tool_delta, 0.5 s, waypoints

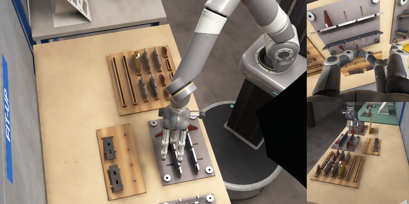R 114 1330 675, -3 99 -13, -8 -13 -99, 0, tips 0 -12 175, 30 103 173, 0 10 177, -30 98 175. Base. Camera 1477, 2 85 53, 100 -3 0

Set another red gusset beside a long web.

R496556560499504468500t500522488i500505497m500465479r500500500 B500500500
